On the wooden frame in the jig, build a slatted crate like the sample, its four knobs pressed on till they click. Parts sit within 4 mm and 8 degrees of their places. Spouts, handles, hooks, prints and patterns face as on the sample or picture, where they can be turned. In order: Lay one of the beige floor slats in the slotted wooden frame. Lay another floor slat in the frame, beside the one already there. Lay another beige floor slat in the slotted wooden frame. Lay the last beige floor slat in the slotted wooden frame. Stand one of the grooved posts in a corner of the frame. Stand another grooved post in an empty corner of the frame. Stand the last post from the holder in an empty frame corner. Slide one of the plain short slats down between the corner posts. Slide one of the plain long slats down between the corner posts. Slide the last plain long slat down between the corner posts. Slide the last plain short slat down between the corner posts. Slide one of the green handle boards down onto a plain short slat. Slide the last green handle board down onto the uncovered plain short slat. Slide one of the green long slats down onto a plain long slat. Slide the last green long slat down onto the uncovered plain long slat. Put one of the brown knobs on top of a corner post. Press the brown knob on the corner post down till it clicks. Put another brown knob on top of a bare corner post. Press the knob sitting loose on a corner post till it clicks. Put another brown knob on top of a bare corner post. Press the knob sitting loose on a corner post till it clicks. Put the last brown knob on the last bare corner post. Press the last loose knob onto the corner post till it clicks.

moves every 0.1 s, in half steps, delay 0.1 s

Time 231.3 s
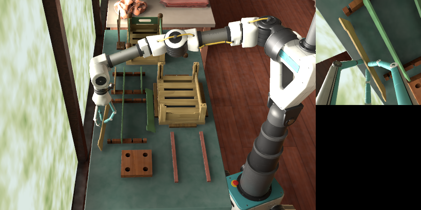C545 R448821543498600500553501415017t500481700i504502695m482509700e531726576

R544436528499500502500
R565434542
R585434559499500504500
R604432571500500506500
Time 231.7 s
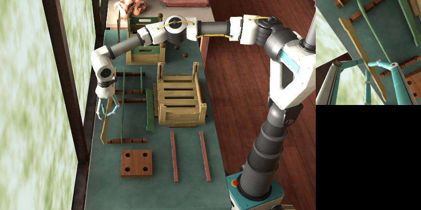C545 R453813546497600500553501415017t500481700i504503695m482509700e531717590

R620432580
R629432584500498506500e568444656
R633434586499498504500e581456649
R633438588499498504500
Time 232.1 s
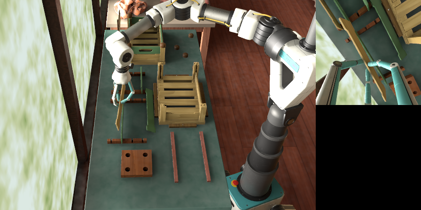C545 R473800561492600500553504415017t500481700i504503695m482509700e543703624

R634440588499500504500
R634446590501500504500
R634450590501500504500
R632460589501498504500
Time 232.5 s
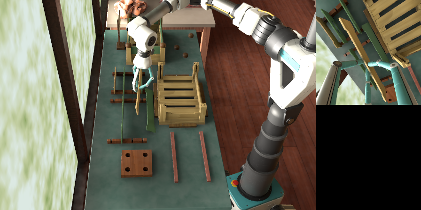C545 R494791576488599499553505415017t500481700i504503695m482509700e561703647

R622474582501498504500
R604496571
R580514553501500502500
R549526531
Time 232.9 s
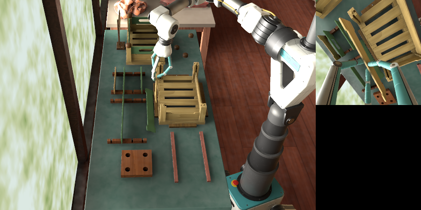C545 R512787588485599499553507416017t500481700i504503695m482509700e577709659

R527526514
hold
hold
hold
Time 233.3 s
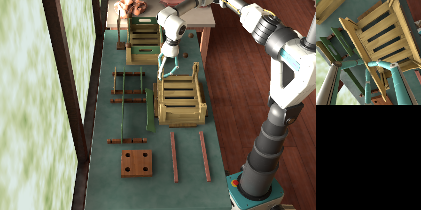C545 R518792593485599499553507416017t500481700i504503695m482509700e584712663

hold
R502498499
hold
R499500498
hold
R499500498
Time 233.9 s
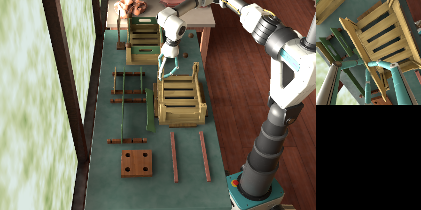C545 R518792593485599499553507416017t500481700i504503695m482509700e584712663

R501498498
hold
hold
R505498497500496508500
R505500497502494515500
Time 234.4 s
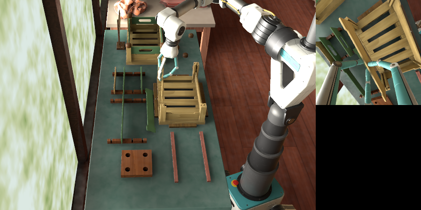C545 R518792593485599499553507416017t500481700i504503695m482509700e583712663

R507502498501492519500
R507500498501492517500e532518512
R504500499500494513500
hold
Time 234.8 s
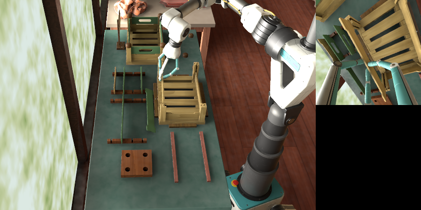C545 R517793593476597499555512418017t500481700i504503695m482509700e587713664

R502502499
R502504499
R502508499
R504508499
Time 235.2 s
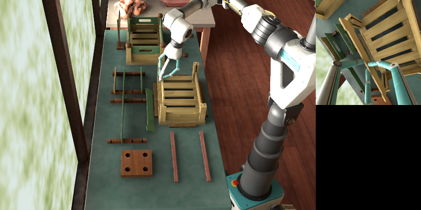C545 R517794593473596498556514419017t500481700i504503695m482509700e589715665

R504510499
R505510497
hold
R503502497
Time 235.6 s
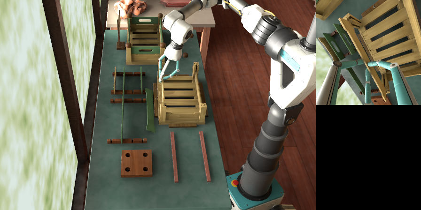C545 R517796593473596498556514418017t500481700i504503695m482509700e588715665

hold
R502498499
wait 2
R502514499
R503534497
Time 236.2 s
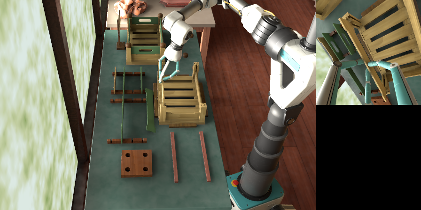C545 R517796593473596498556514418017t500481700i504503695m482509700e588715665

R503560497
R502576499
R502586499
R502586499
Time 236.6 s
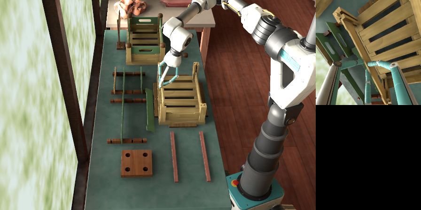C545 R517806592474596499556514418017t500480700i504502695m482509700e587714664

R504570499
R504548499501500502500
R504524499
hold
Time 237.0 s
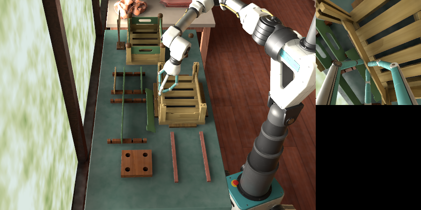C545 R517818593473596499556515419017t500480700i504502695m482509700e583714662

R502500499
hold
R502498499
hold
Ri498499499m501500500
R501496498t500499500i499500500m499500500
Ri501500500
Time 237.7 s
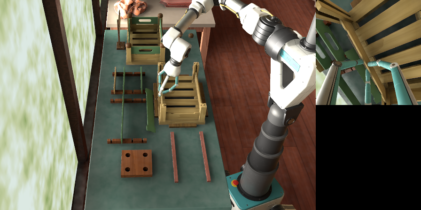C545 R517819593473596499556515419017t500480700i504502695m481509700e582714662

Rt500498500i501501500m498501500
Rt500498500i502501500m498502500
Rt500497500i502501500m497502500
Rt500499500i507504502m500501500
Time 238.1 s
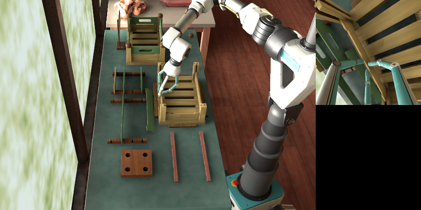C545 R517819593473596499556515419021t500478700i505503695m480510700e582714662

Ri510506503
R502496499t500503500i509505504m504499499
R502486499t500504499i501501502m506498498
R502474499t500507498i493496499m510495497
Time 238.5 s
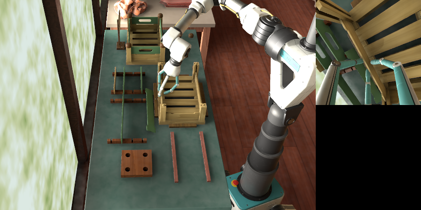C545 R517819593473596499556515419028t500479700i515509699m481510700e582714662

R502458499t500502500i499500500m502500500
R497446503501496498500t500499501i504502501
R466442517501482496500
R427446535503466490500
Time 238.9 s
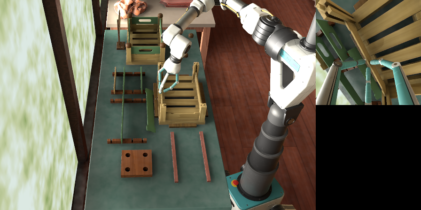C545 R517813593473596499556515419022t500482699i513508699m485509699e584714663

R388460552502452486500
R367472561503442484500
R358482564505436485500
R355490565506432485500
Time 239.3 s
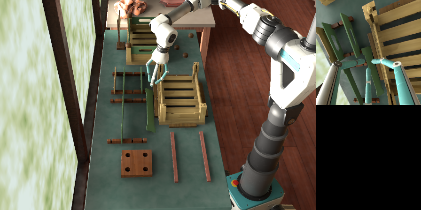C545 R499806601482598494578510438025t500481700i516509699m484510699e577712659

R355496565510432486500
R355500565512432487500e382484404
R360506563514436489500e383492388
R370512559513440491500
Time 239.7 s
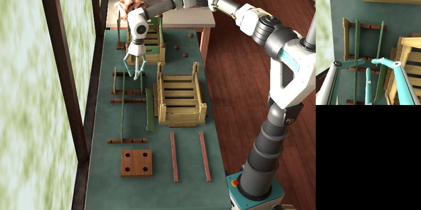C545 R475806612495600494596504473025t500481700i516509699m484510699e558709644

R391524549512448495500
R416532537509458497500
R449536524507472498500
R473532513
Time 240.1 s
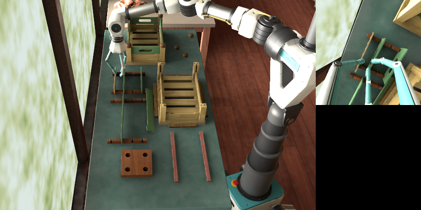C545 R457811620500600498600500501025t500481700i516509699m484510699e544715626

R492520506504494501500
R501508502
hold
hold
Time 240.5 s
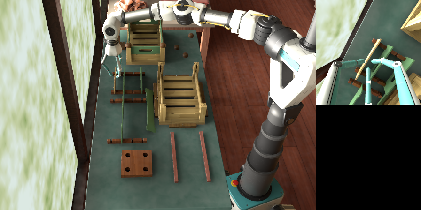C545 R454815622501600500600499506025t500481700i516509699m484510699e542718623

hold
R501500498
R498506499
R496516499
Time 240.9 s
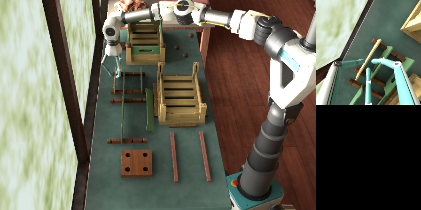C545 R454815622500600500600500506025t500481700i516509699m484510699e542718622

R501524498501502502500
R502528499
R504526499
R506520500500500500500
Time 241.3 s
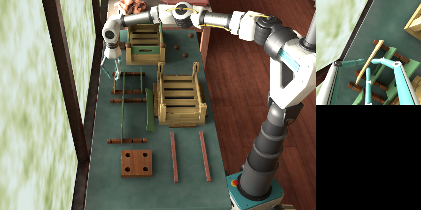C545 R453820622500600501600500505025t500481700i516509699m484510699e541722620

R505512497
hold
hold
hold
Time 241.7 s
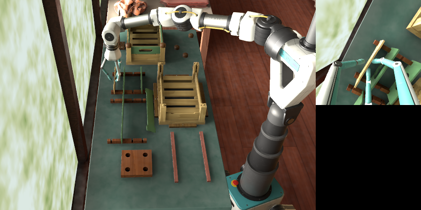C545 R453822622500600500600500505025t500481700i516509699m484510699e540724618

hold
hold
R509494497
R511492497
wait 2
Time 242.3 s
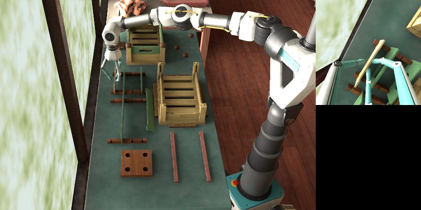C545 R453822622500600500600500505025t500481700i516509699m484510699e541723619

hold
hold
Rt500504500
Rt500507498
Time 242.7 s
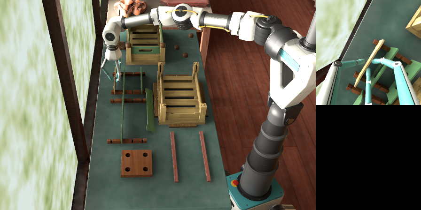C545 R453822622500600500600500505025t500481700i516509699m484510699e541723619

Rt500507498
Rt500507498
hold
Rt500504499
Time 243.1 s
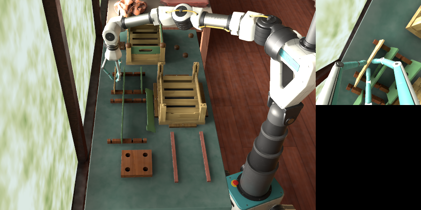C545 R454822622500600500600500505019t500490697i516509699m484510699e541723619

Rt500504499
Rt500504499
Rt500504500
hold
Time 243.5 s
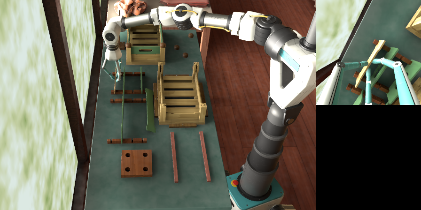C545 R454822622500600500600500505017t500494697i516510700m484510699e541723619

hold
hold
R507484498
R509470498
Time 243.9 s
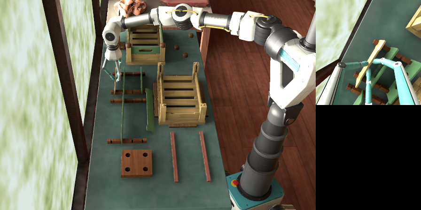C545 R454821622500600500600500505017t500495697i516510700m484511699e541723619

R509454498
R511438499500498500500
R523416501500492500500
R541394502501482498500
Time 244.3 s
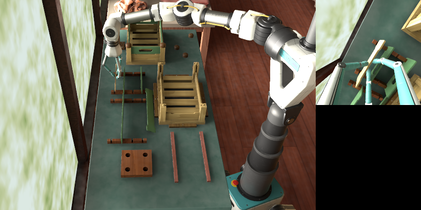C545 R454813622500600500600500506017t500495697i516510700m484511699e543717624

R573386507501466496500
R601390511502450494500
R625410514502436494500
R640428515502428492500
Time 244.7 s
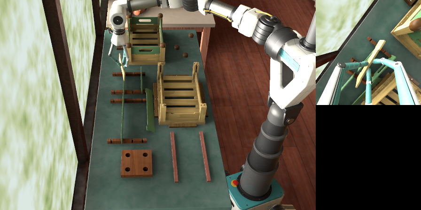C545 R466797624501600501597499526017t500495697i516510700m484511699e551708636

R650446514502422492500
R654458515503420490500
R656468515505418491500
R659476514505418491500
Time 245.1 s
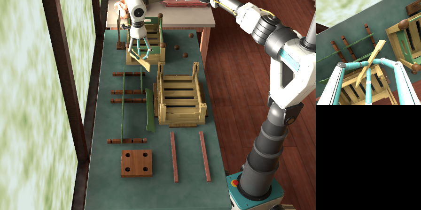C545 R490788626503600504576495565017t500495697i516510700m484511699e569706654

R661482514506418493500e622556561
R661488514506418493500e624568554
R657494513508420494500
R648502513507424496500
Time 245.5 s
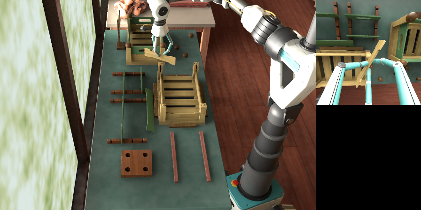C545 R519785630502599510532490594017t500495697i516510700m484511699e595718667

R626514511506436495500
R603522510505448497500e600546515
R569528506503466497500e571532509
R539526501502480499500e543524502
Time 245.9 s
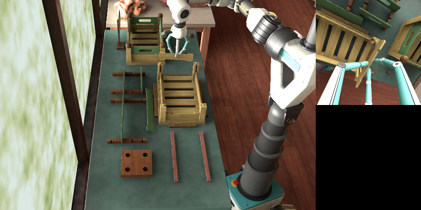C545 R536788632499599513502487599017t500495697i516510700m484511699e609725670

R517518499501492498500
R507508498
R502502499
hold
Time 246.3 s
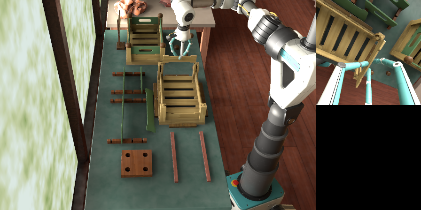C545 R540791632499599514496486599017t500495697i516510700m484511699e615728671

hold
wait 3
R498498499
R498500499
hold
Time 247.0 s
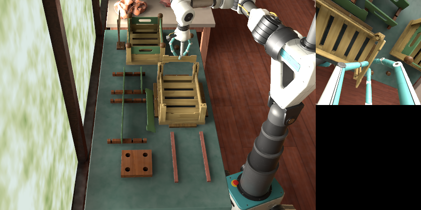C545 R539791632499599514496486599017t500495697i516510700m484511699e614728671

hold
hold
R501498498496500501500
R500498500492500500500
R499500502492500500500
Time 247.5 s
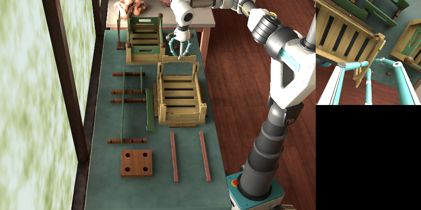C545 R539792632499599512496488599017t500495697i516510700m484511699e615728671

R501500502494500500500
R502502501
R502504499
R501506496
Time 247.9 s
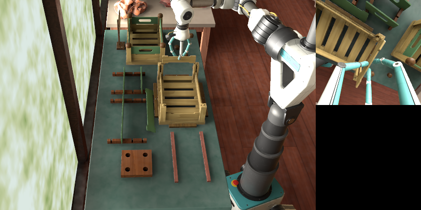C545 R539792633499600509496491600017t500495697i516510700m484511699e616728671

R501508496
R501510498
R502510499
hold
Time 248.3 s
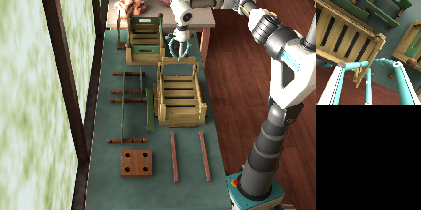C545 R539794633499600509496491600017t500495697i516510700m484511699e616728671

R502502499
hold
hold
R502514499
R502534499e506508500
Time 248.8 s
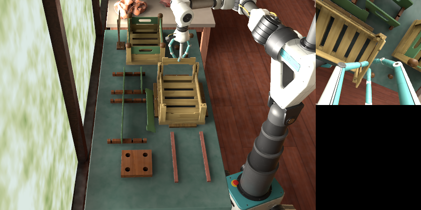C545 R539795633499600509496491600017t500495697i516510700m484511699e616728671

R502560499e504508499
R502576499e502508499
R502586499e500502500
R503586497e496502499
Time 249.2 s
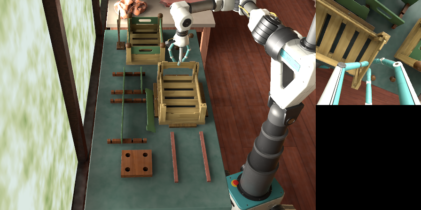C545 R539805633499600509496491600017t500495697i516510700m484511699e616729671

R503570497e496504499
R502550499
R502526499
hold
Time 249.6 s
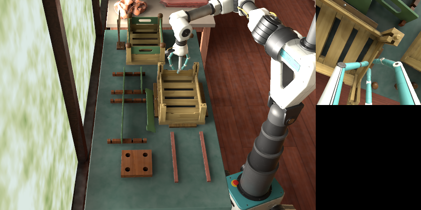C545 R539817633499600509496491600017t500495697i516510700m484511699e615729670

hold
hold
R502496501
Rt500501500
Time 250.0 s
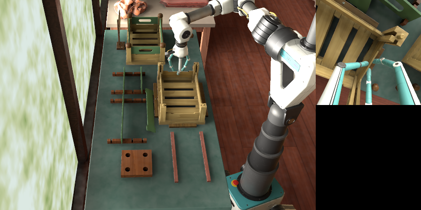C545 R539818633499600509496491600017t500495697i516510700m484511699e615729670

Rt500499500i501500500m499500500
R502496501t500499500i501501500m499501500
Rt500498500i502502500m498502500
Rt500498500i503502500m497502500
Rt500492500i505503500m495503500
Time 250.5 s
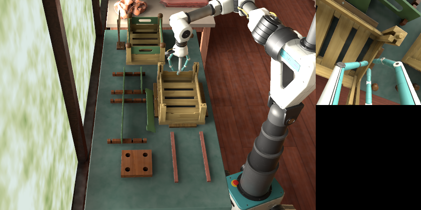C545 R539818633499600509496491600021t500492698i518512700m482512699e616729670

Rt500488501i503501500m496501500
Rt500489501i501499500m499500500
Rt500493501i498498500m502498500
hold
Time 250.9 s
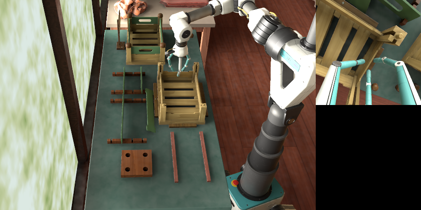C545 R539818633499600509496491600034t500480699i521512700m478513699e616729670

R502496499t500501501i497498500m502498500
R502484499t500501500i498499499
R502472499t500506499i492496498m507496498
R502456499t500501500i498499500m502499500
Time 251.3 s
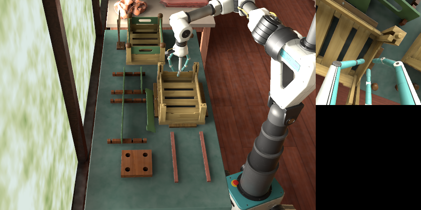C545 R539817633499600509496491600029t500480699i518510699m481511699e616729670

R499440498500502500500t500502499i497498499m503498499e504504499
R489416497500508500500t500498501i502501501m499501501e496498501
R471396493498518499500i502501501e471494498
R438396490498538499500
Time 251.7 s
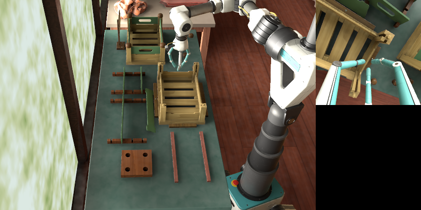C545 R537804633499600509500491600025t500481699i516509699m484510699e615729670

R408410485496556499500
R380440481496572501500
R368466480496580501500
R364490480497584503500
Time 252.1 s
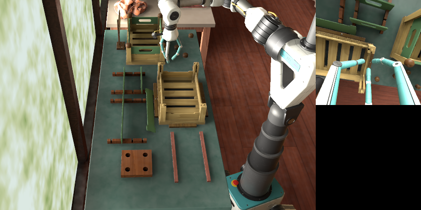C545 R520792630502600506536494593026t500480700i517510700m483510699e597720668

R364504480497584503500
R364516480496584505500
R365522478496584505500
R366530479498584506500
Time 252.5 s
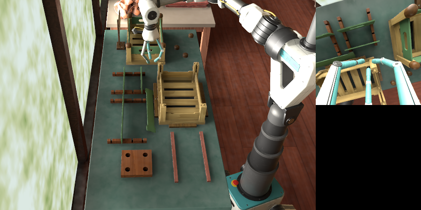C545 R499794627504600503571495570026t500480700i517510700m484510699e581711661

R370536480498582508500
R379544480500576508500
R390550484500570508500
R412556486500556506500
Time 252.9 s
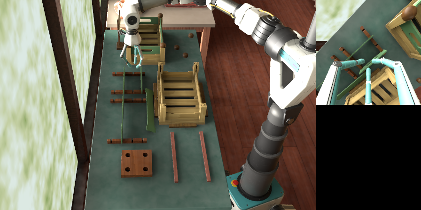C545 R475802624502600500597498525026t500480700i517510700m484510699e559707645

R434558489501542504500
R462550493501526504500
R483538495
R496520499
